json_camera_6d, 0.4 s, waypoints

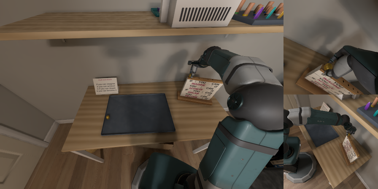R 365 -146 697, 0 66 75, 27 -72 63, 11, tips 12 28 125, 18 64 126, 6 45 72. Base. Head 26 49. Camera 1437, 0 -66 -75
{"arm": {"position": [0.365, -0.146, 0.697], "rotation": [-0.962, -0.205, 0.180, 0.272, -0.724, 0.634], "gripper": 0.011, "thumb": [0.012, 0.028, 0.125], "index": [0.018, 0.064, 0.126], "middle": [0.006, 0.045, 0.072]}, "base": [0.000, 0.000, 0.000], "head": [0.445, 0.848]}

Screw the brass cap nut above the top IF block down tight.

{"arm": {"position": [0.366, -0.146, 0.697], "rotation": [-0.962, -0.205, 0.179, 0.272, -0.724, 0.634], "gripper": 0.017, "thumb": [0.013, 0.024, 0.125], "index": [0.017, 0.068, 0.126], "middle": [0.006, 0.045, 0.071]}, "base": [0.000, 0.000, 0.000], "head": [0.446, 0.848]}
